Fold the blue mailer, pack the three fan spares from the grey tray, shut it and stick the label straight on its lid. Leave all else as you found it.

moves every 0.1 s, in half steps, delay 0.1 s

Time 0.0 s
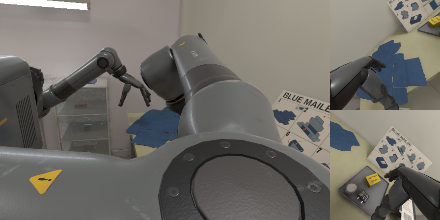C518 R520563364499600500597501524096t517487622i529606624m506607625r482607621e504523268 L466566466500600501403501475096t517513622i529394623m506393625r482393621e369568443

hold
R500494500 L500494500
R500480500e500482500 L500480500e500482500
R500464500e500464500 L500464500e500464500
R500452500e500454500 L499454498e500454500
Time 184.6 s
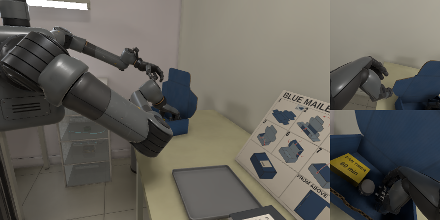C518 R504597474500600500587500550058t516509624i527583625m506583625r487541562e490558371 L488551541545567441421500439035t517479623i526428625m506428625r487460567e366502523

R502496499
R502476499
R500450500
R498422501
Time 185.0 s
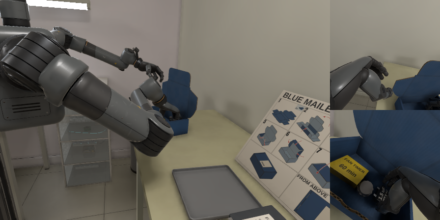C518 R504594474500600500587500550057t516510624i527583625m506583625r487540567e490558371 L488551541545567441421500439035t517479623i526428625m506428625r487460567e366502523

R500412500
R500440500
hold
hold
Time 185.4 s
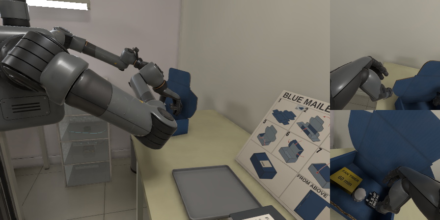C518 R504580474500600500587500550057t516510624i527583625m506583625r487540567e493554373 L487551541545567441421500439035t517479623i526428625m506428625r487460567e366502523

R500500500
R499492498501500502500t500503500i500498500m500497500
R494460492509502505500t500508500i499493500m500491500e508492489 L501500497
R493428481520506508500t500502500i500496500m500495500e511494477 L502502495
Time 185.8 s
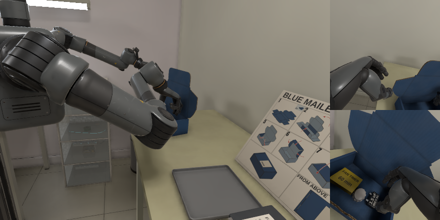C518 R504579474499600501587501550054t516512624i527582625m506582625r487540567e493553373 L488551541545567441421500439035t517479623i526428625m506428625r487460567e366502523

R509430467528508511500t501505499i500498499m500498499r500500499 L503504492
R526452452530508512500t500501500i500497500m500497500r500500501 L506504493
R537468447531508514500t500504500i499495500m500495500r500500501 L506504493499500498500
R540474445532510516500t500504500 L506506493
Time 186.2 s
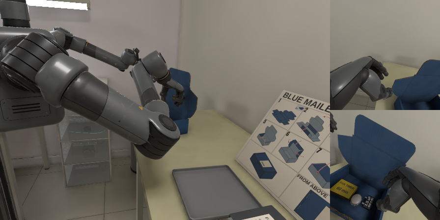C518 R506565467491597522589498545044t517516623i526577625m506576625r487540567e494555364 L488552540545567441421500439035t517479623i526428625m506428625r487460567e367503523

R540474445534510515500t500504500i500496500 L504508494
R539474446534510515500t500502500r500500499 L505506496
R539476446533508513500t500505499i500496499m500496499r500500498 L505504496
R539476446531508514500t500499500i500499500m500499500r500500499e466516432 L505504496
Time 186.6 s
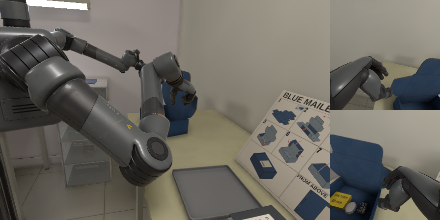C518 R515559456483587546593498538036t517520623i526572625m506572625r487540567e489560346 L490553539546567441421501439035t517479623i526428625m506428625r487460567e367504523

R539476446531510514500t500501500e464514438 L504506494
R539480452531510514500m500502500r500500501 L504506494
R543490473528508511500m500501500 L504506494
R544500499520506508500 L505504496
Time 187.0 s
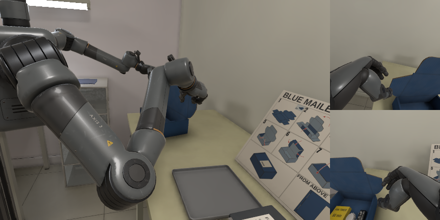C518 R523554446478572566595500531034t517521623i526572625m506572624r487540566e481564333 L490555538546567441421501439035t517479623i526428625m506428625r487460567e368504523

R547514529 L505506496
R546524549503500501500 L504508498
R529518537
hold
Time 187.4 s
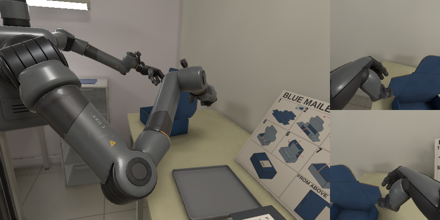C518 R533557453477566571595501530034t517521623i526572625m506572624r487540567e481566338 L491556537546567441421500439035t517479623i526428625m506428625r487460567e368505523

L498498496
hold
hold
hold
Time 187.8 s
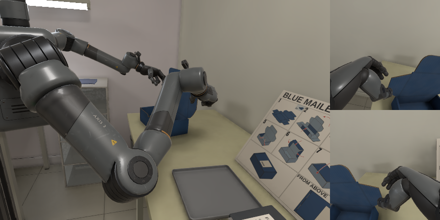C518 R533557453477566571596501530034t517521623i526572625m506572624r487540567e482566339 L491556537546567441421501439035t517479623i526428625m506428625r487460567e368505523

L501500502
L501500502
hold
hold
hold
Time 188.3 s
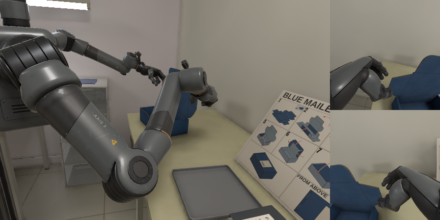C518 R533557453477567571596501530034t517521623i526572625m506572624r487540567e482566339 L491556537546567441421501439035t517479623i526428625m506428625r487460567e369505523

R496516520t500504500i499494500m500495500 L510516484t500495500i500505500m500505500
R490532536499502503500 L520530468
R490534536t500504500i499494500m500495500 L523532469t500495500i500505500m500506500
R492526526500500500500t500504500i499494499m500495500 L518524478501498502500t500496500i500505500m500506500
